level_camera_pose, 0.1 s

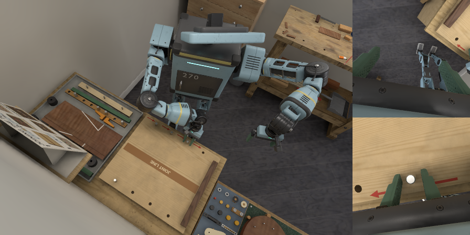R 176 1217 483, -22 90 -36, -86 0 51, 36. L 502 947 390, 0 100 0, -98 0 18, 110. Base. Camera 1267, 8 88 47, 100 -9 0
R544804371478590464414500551036 L626737347500600500402500518110 B500500500

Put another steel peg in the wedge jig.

R544803371 L626737348
